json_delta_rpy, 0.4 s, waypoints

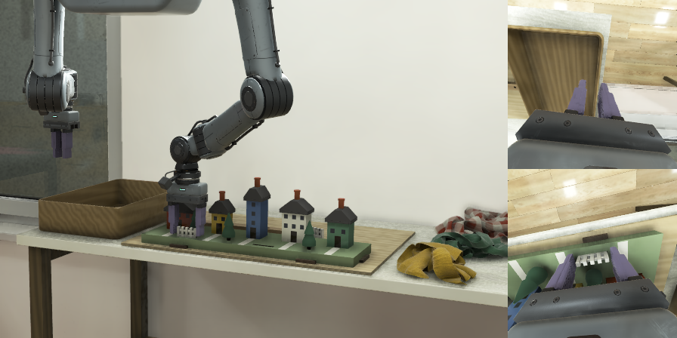R 201 -35 52, -1 0 -100, 1 100 0, 64. L 302 418 210, 0 0 -100, 12 99 0, 25. Base. Camera -1636 -990 517, 91 38 -15, 39 -92 1

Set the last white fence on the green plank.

{"right": {"position": {"x": 0.2, "y": 0.1, "z": 18.7}, "rotation": {"roll": 0.0, "pitch": 0.0, "yaw": -0.5}}, "base": {"forward": 0.1, "left": 0.0, "turn_left": 0.0}}
